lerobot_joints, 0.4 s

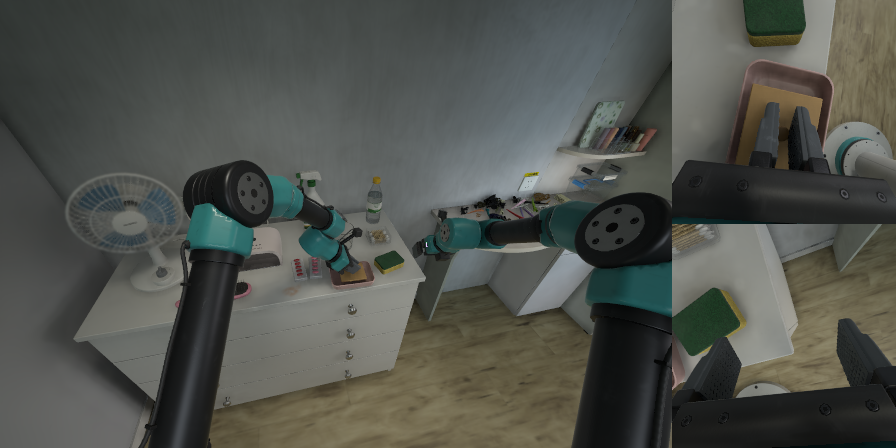R joints 6 44 91 158 -15 -5, 745 -202 101, 50 15 -85, 23 -97 -3, 94. L joints -9 50 92 40 26 83, 676 51 57, 24 -61 -75, -93 -37 0, 13. Camera 56 14 715, 78 12 -61, 16 -99 0
{"right_j1.pos": 6.1, "right_j2.pos": 44.0, "right_j3.pos": 91.0, "right_j4.pos": 158.2, "right_j5.pos": -14.7, "right_j6.pos": -4.8, "right_grip.pos": 100, "left_j1.pos": -8.5, "left_j2.pos": 49.9, "left_j3.pos": 92.1, "left_j4.pos": 39.8, "left_j5.pos": 26.0, "left_j6.pos": 83.0, "left_grip.pos": 14}

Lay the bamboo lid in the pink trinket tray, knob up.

{"right_j1.pos": 6.1, "right_j2.pos": 44.0, "right_j3.pos": 91.0, "right_j4.pos": 158.2, "right_j5.pos": -14.7, "right_j6.pos": -4.9, "right_grip.pos": 100, "left_j1.pos": -7.7, "left_j2.pos": 52.0, "left_j3.pos": 91.7, "left_j4.pos": 42.2, "left_j5.pos": 25.0, "left_j6.pos": 79.5, "left_grip.pos": 0}
